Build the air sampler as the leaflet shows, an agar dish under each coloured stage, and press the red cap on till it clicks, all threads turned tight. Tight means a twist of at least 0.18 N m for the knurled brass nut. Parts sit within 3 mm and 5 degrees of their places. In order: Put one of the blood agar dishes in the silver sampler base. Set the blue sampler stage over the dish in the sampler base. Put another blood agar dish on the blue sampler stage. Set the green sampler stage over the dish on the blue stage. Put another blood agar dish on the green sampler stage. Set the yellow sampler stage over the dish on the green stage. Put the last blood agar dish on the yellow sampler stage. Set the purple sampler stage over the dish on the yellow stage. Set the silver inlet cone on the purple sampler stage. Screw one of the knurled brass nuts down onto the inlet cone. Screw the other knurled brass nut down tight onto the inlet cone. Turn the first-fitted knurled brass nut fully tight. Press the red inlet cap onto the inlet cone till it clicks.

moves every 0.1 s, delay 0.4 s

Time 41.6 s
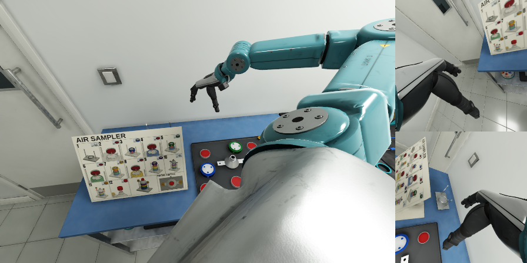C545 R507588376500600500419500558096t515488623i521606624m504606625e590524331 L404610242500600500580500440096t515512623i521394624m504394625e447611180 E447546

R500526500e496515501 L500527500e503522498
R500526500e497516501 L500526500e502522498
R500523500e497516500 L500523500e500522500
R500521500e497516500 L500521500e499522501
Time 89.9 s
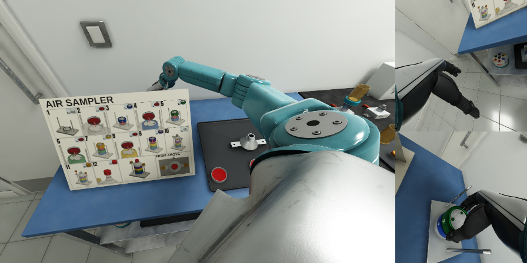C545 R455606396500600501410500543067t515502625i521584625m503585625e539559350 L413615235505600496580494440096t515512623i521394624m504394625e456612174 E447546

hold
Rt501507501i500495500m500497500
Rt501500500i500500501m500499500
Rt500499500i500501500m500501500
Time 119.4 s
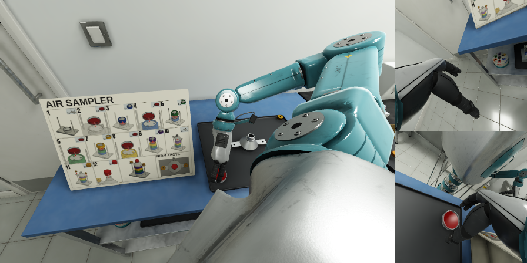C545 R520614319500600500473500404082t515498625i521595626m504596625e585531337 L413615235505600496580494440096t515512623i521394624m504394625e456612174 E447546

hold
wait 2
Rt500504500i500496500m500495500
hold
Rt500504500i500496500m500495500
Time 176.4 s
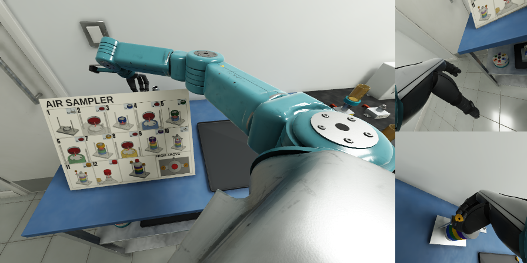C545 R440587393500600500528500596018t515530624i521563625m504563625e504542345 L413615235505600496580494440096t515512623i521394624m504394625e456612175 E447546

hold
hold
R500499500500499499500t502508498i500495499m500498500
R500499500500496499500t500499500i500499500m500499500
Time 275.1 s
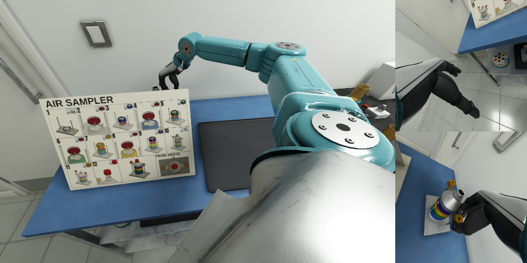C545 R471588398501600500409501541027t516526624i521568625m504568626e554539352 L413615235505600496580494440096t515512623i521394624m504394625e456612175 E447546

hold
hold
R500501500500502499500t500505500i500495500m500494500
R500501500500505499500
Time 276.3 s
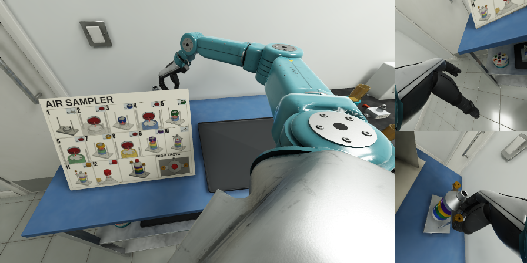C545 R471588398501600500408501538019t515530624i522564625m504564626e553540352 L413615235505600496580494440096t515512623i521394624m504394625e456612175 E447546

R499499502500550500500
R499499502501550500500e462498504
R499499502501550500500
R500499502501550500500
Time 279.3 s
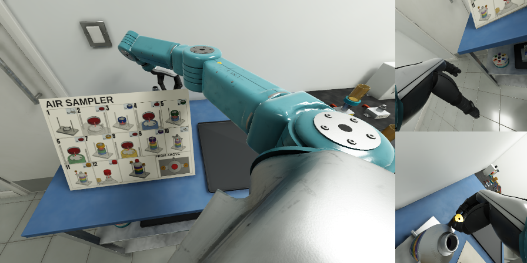C545 R470588399500600500594500534021t514529624i521564625m504564626e503539345 L413615235505600496580494440096t515512623i521394624m504394625e456612174 E447546

R500500498499452500500m500502500
R499500498499456500500
R499500499500473500500i500501501
Rt501500500
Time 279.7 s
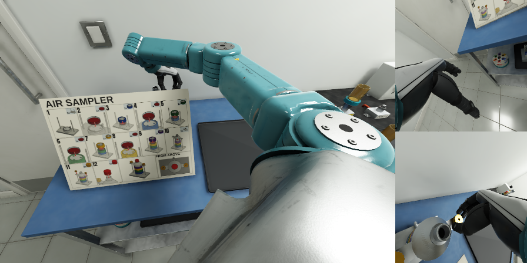C545 R470588399501600500572499569025t514527624i521566625m504566625e515538350 L413615235505600496580494440096t515512623i521394624m504394625e456612174 E447546

hold
hold
Rm501500500
hold
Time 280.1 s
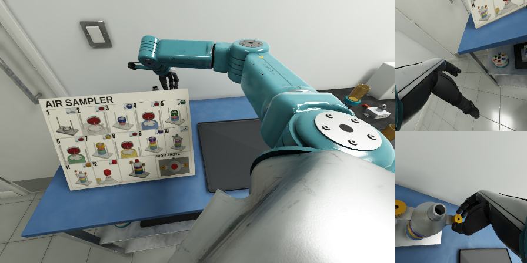C545 R470588399501600501530499596027t514526624i521567625m503568625e532538353 L413615235505600496580494440096t515512623i521394624m504394625e456612175 E447546

R500501500i500501500
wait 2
Ri500499500
R500500500500502500500t500505500i500495500m500495500
R500500500500505500500i500495500
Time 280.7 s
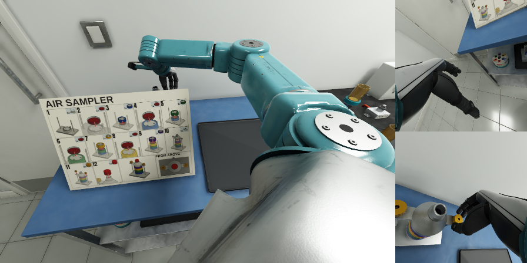C545 R470588399501600500530499595027t515526624i521567625m504568625e533538353 L413615235505600496580494440096t515512623i521394624m504394625e456612175 E447546

R500500500500512500500t500505500i500494500m500495500
R500500500500520500500t500503499i500498499m500499499e480498498
R500501500500530500500t501510497i500494498m500497498
R500500501500537500500t502516495i499490497m500495498
R500500501500541500500t503518494i499489496m500494498
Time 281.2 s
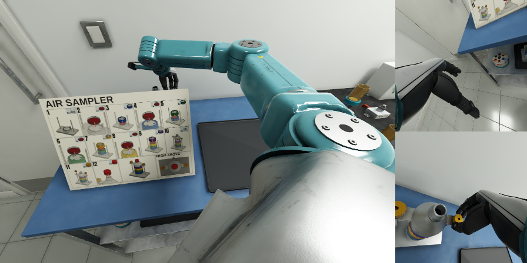C545 R470588399501600500533499594022t515528625i521565626m504565625e532538353 L413615235505600496580494440096t515512623i521394624m504394625e456612175 E447546

R501500500500538500500
R501500499500524500500t504518495m500493498
Rt504517495i500489497
hold
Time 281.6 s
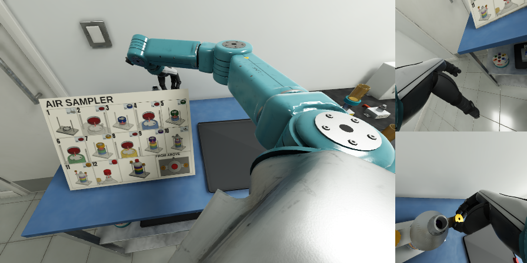C545 R470588399500600500568500573019t514530624i521563625m504564625e520538351 L413615235505600496580494440096t515512623i521394624m504394625e456612175 E447546

hold
Rt502513496i499491497m500496498
R500500501500496500500t500504499i499497499m500499499
R500500501500488500500t500499500i500501500m500501500
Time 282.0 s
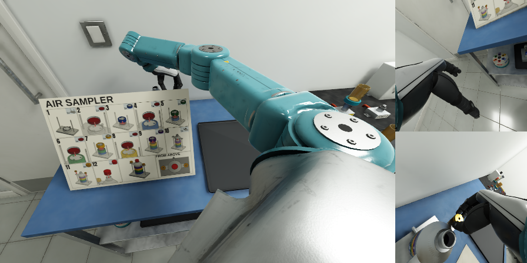C545 R470588399500600500590500543018t515531624i521563625m504564625e508539347 L413615235505600496580494440096t515512623i521394624m504394625e456612174 E447546

R500500500500477500500t500499500i500501500m500501500e527496510
R500500500500465500500t500499500i500502500m500502500
R500500499500455500500t500498500i500502500m500502500
R500500499500450500500t499498500i500502500m500502500
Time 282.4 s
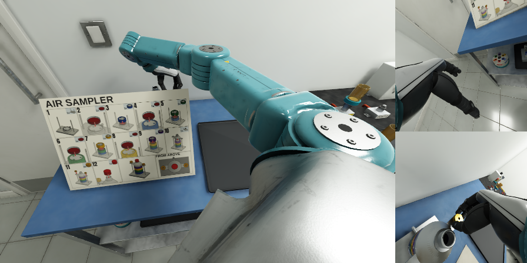C545 R470588399500600500589500545019t515530624i522563625m504564625e509539347 L413615235505600496580494440096t515512623i521394624m504394625e456612175 E447546

R500500499499449500500
R500500499499449500500t500499500i500501500e550497501
R500499499499449501500i499501500
R501499499499449501500
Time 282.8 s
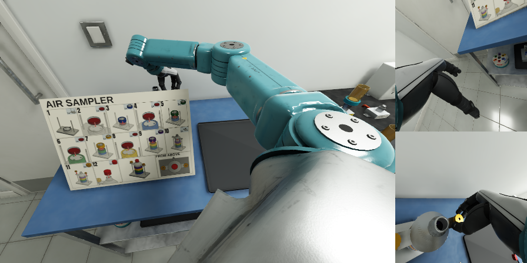C545 R470588399501600500558500582023t515528624i522566625m504566625e524538352 L413615235505600496580494440096t515512623i521394624m504394625e456612174 E447546

R501499499500450501500
R501500500500452501500
R500500501500455501500
R501500502500469501500
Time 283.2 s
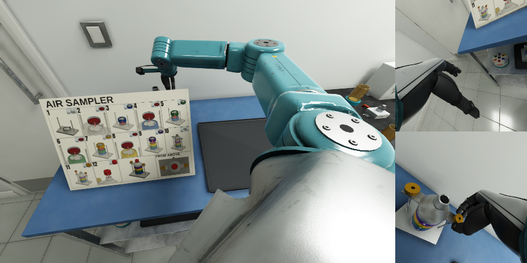C545 R470588398501600500486500599026t515526624i522567626m504567625e544538353 L413615235505600496580494440096t515512623i521394624m504394625e456612174 E447546

R502501504500486500500
hold
hold
hold
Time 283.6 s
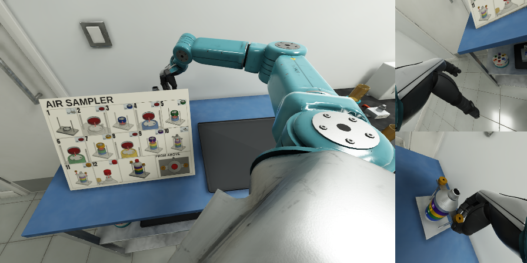C545 R470588398501600500425500566026t515526624i521568626m504567625e554539352 L413615235505600496580494440096t515512623i521394624m504394625e456612174 E447546

Rt500503500i500496500m500496500
Rt500505500i500495500m500495500
Ri500494500m500495500
Rt500499500i500499500m500495500
Rt500502499i500496499m501500500
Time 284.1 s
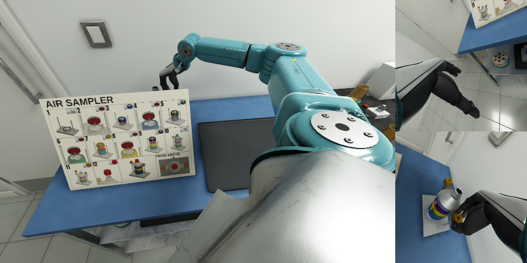C545 R471589399501600500417500556026t515526624i521568626m504567625e555539352 L413615235505600496580494440096t515512623i521394624m504394625e456612174 E447546

Rt501514496i500490496m501497498
Rt502522493i499485495m501495497
hold
Rm500495498
hold
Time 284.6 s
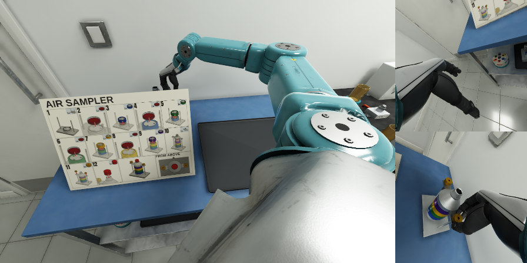C545 R471588399501600500417500556020t515528624i521564626m504562625e555539352 L413615235505600496580494440096t515512623i521394624m504394625e456612174 E447546

hold
R500500500500512500500
R500500500500522500500e500495500
R500500500500516500500
R501500501500506500500
hold
Rt504522493i499484495m500494498
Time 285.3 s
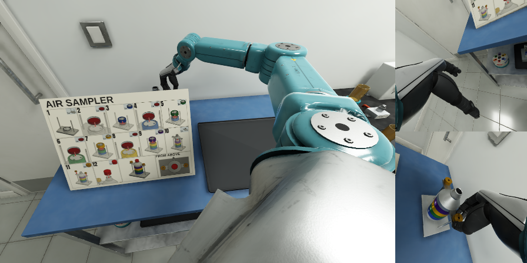C545 R471589399501600500421501561018t515530624i521564625m504561625e555539352 L413615235505600496580494440096t515512623i521394624m504394625e456612174 E447546

Rt505525491i499483494m500493497
Rt505527490i499481493m500492497
hold
hold
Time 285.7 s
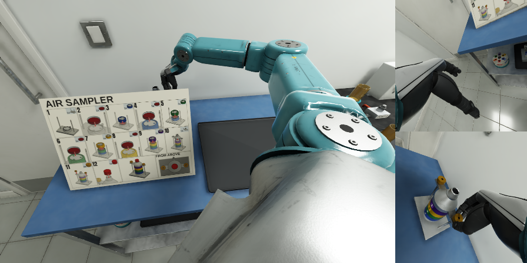C545 R471588399500600500431500572017t514530624i521563626m504561625e554538352 L413615235505600496580494440096t515512623i521394624m504394625e456612175 E447546

R500500501500512500500
R500500501500522500500
R500500501501517500500
Rt505524491i498483494m501494497
Rt505526490i498483493
Rt505528489i499481493m501493497
hold
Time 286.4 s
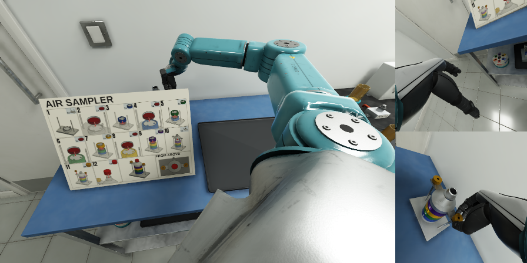C545 R471588399500600500443500582017t515530624i522563626m503561625e553538352 L413615235505600496580494440096t515512623i521394624m504394625e456612175 E447546

hold
R500500500500514500500
R500500500500528500500
R499500500500535500500t504524491i497483494m500494498
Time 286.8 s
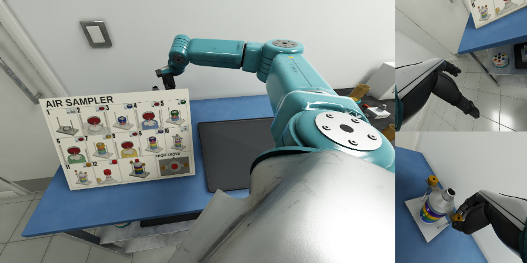C545 R471588399500600500448500585017t516530624i522563625m504561624e553538352 L413615235505600496580494440096t515512623i521394624m504394625e456612175 E447546

R499500500500533500500t504521493i497486495m500495498
R500500500500521500500
R500500500500508500500t506523492i498484494m500494497
Rt506526490i498482493m500493497
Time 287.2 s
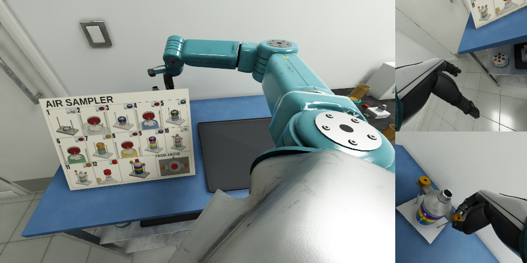C545 R471588399500600500472500596017t515530624i523563626m504561625e550538353 L413615235505600496580494440096t515512623i521394624m504394625e456612175 E447546

Rt507528489i498481493m501492497
hold
hold
R501500501500512500500e491496500
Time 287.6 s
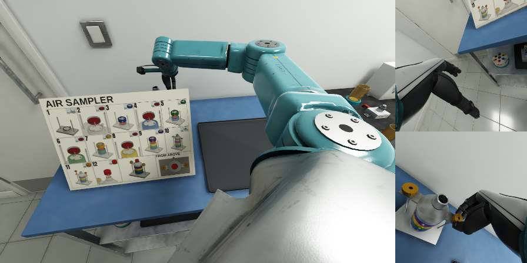C545 R471588399500600500497500600017t514530624i522563626m504561625e543538353 L413615235505600496580494440096t515512623i521394624m504394625e456612175 E447546

R501500500500522500500
R500500500500517500500
hold
hold
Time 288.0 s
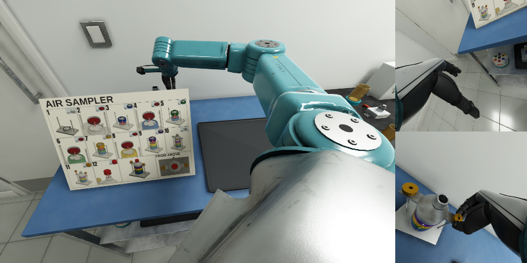C545 R471588399500600500498500600017t515530624i521563626m504561625e543538353 L413615235505600496580494440096t515512623i521394624m504394625e456612175 E447546

hold
hold
R500500500500515500500
R500500500500529500500
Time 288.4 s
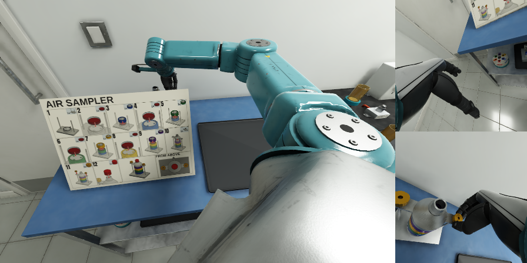C545 R471589399500600500518500598017t515530624i520563626m505561625e537538353 L413615235505600496580494440096t515512623i521394624m504394625e456612174 E447546

R499500501500535500500
R499500501500533500500
R500500500500522500500
hold
Rt511528489
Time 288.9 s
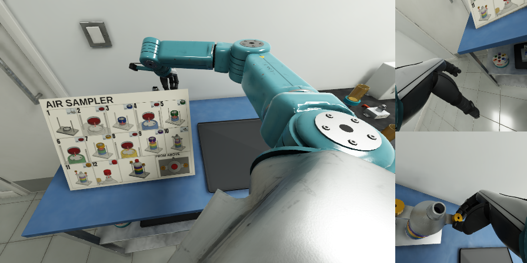C545 R471589399500600500537500593017t513530624i520563626m505561625e532538353 L413615235505600496580494440096t515512623i521394624m504394625e456612175 E447546

hold
hold
R500500501500515500500
R500500501500530500500t512528489m500493497e467498491
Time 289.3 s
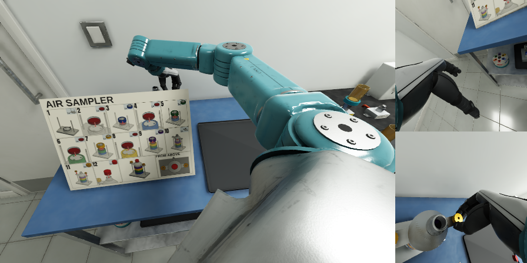C545 R471589399500600500564500577017t511530624i520563626m505561625e523539352 L413615235505600496580494440096t515512623i521394624m504394625e456612174 E447546

R499500501500536500500
R499500501500534500500
R500500501500521500500
R500500500501508499500
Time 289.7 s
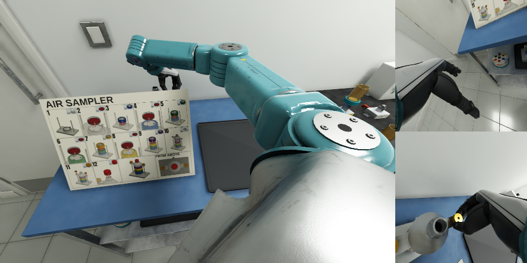C545 R471589399500600500574500567017t512530624i520563626m505561625e520539351 L413615235505600496580494440096t515512623i521394624m504394625e456612175 E447546

Rt514528489
R500500501500501500500
hold
hold
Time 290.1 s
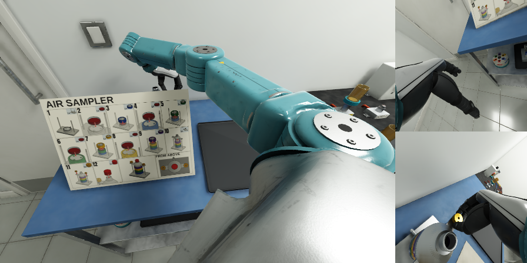C545 R471589399500600499594500535017t511530624i520563626m504561625e505539346 L413615235505600496580494440096t515512623i521394624m504394625e456612174 E447546

Rt512522493i500485495m500495498
R500500501500500500500t504507498i500495498m500498499
R500500501500498500500t500499500i499501500m500501500
R500500501500495500500t500499500i499501500m500501500
R500500501500487501500t501499500i499502500m500502500
R500500501500477501500t501498500i500502500m500502500
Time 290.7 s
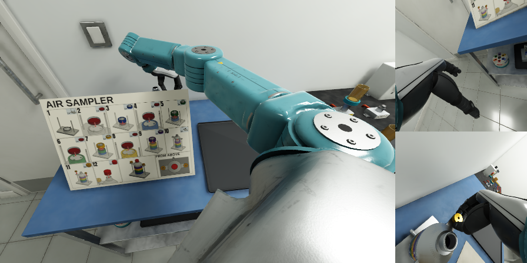C545 R471589399501600500594499535017t512530624i521563626m504561625e504539345 L413615235505600496580494440096t515512623i521394624m504394625e456612174 E447546

R500500500500463500500t501496500i500504500m500504500
R500500500500452500500t501496500i500503500m500504500e553495514
R500500500499446500500t501498500
R500500499499445500500t502500500
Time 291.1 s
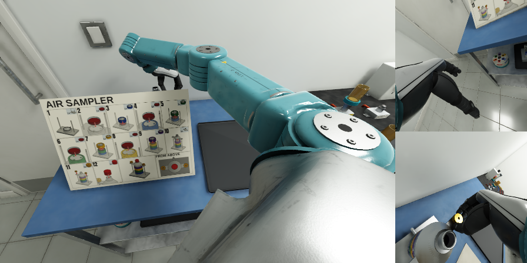C545 R471589399500600500590500544021t511528624i520565626m504563625e508539347 L413615235505600496580494440096t515512623i521394624m504394625e456612174 E447546

R500500499499445500500t503501500i501499500
R500500499499445501500
R500500500499445501500t502501500e542498496
R500500500500446501500
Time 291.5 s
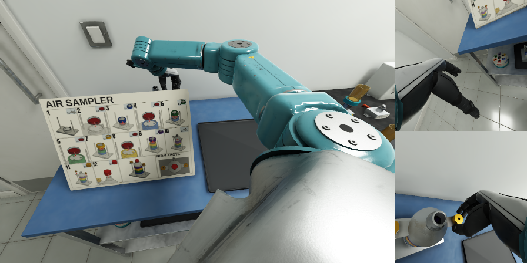C545 R471589399501600500545500589029t512524624i520569626m504567625e529538353 L413615235505600496580494440096t515512623i521394624m504394625e456612174 E447546

R500499501500451501500
R500499501500456501500
R500499501500465501500
R500500502500482501500
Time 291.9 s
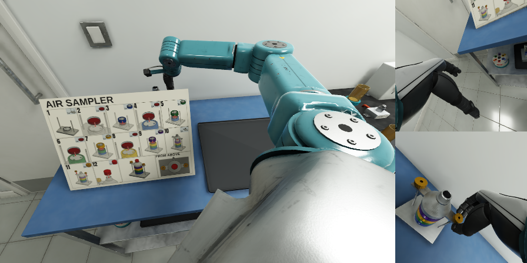C545 R471589398501600500465501594028t515525624i521568626m504568625e549538353 L413615235505600496580494440096t515512623i521394624m504394625e456612174 E447546

R500500501500495500500
hold
hold
hold
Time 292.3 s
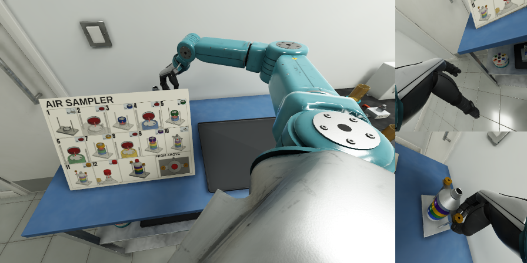C545 R471589398500600500416500554028t515525624i521568626m504568625e555539352 L413615235505600496580494440096t515512623i521394624m504394625e456612175 E447546

Rt500504500i500494499m500495500
Rt500510500
Ri500495500m500495500
Rt500498500i500501500m500495500
Rt501504499i499497499m500499500
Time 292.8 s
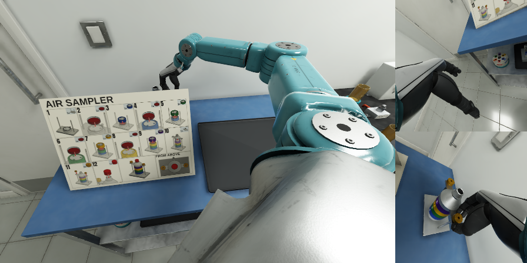C545 R471589399500600500414500550027t515525624i521568626m504567625e555539352 L413615235505600496580494440096t515512623i521394624m504394625e456612175 E447546

Rt502516495i499489496m500496498
Rt502523493i499486496m500495497
hold
Ri499486496m501495498
Rt503521493i499485495
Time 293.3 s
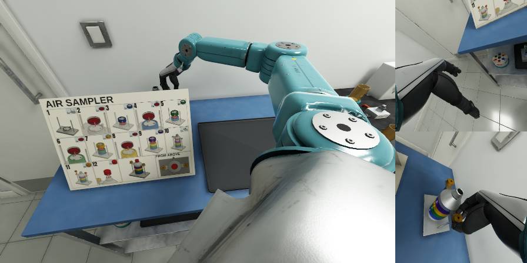C545 R471588399500600500414500551020t515528625i521565625m504562626e555539352 L413615235505600496580494440096t515512623i521394624m504394625e456612174 E447546

hold
Rt503522492m500494498
Rt503523492i500484495
R500500500500505500500t503524491i500484494
R500500500500516500500i499483494
R500500500500519500500t503524491m500494497
R500500500500512500500t505525491
R500500501t507526490i498482493m501492496
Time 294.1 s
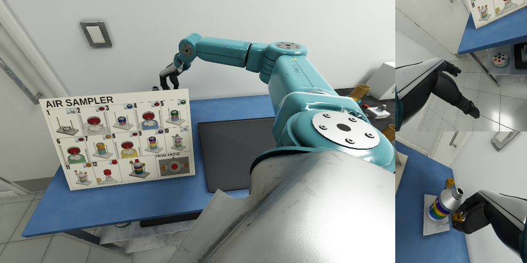C545 R471589399500600500414500551017t515531624i522564625m504561625e555539352 L413615235505600496580494440096t515512623i521394624m504394625e456612175 E447546

Rt508527489
Rt509527489i498482493
hold
hold
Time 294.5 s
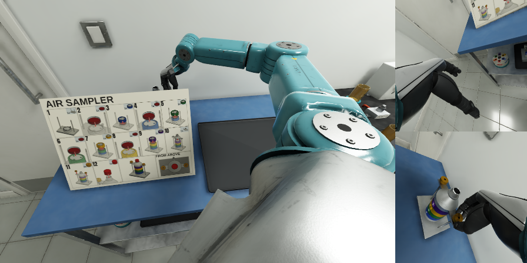C545 R471589399500600500426500567017t511531624i522564625m504561625e555539352 L413615235505600496580494440096t515512623i521394624m504394625e456612175 E447546

R500500500500512500500
R500500501500522500500
R501500501500517500500e496496501
Rt510528489
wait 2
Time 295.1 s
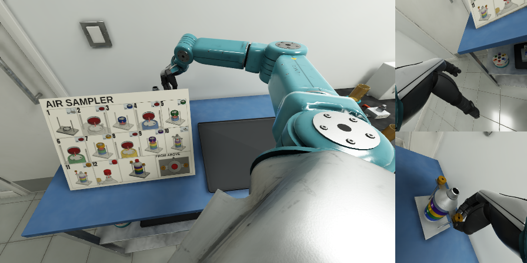C545 R471589398500600500434500575017t512531624i521563625m504562625e555539352 L413615235505600496580494440096t515512623i521394624m504394625e456612175 E447546

hold
R502500502500512500500
R502500501500522500500
R502500501500518499500
hold
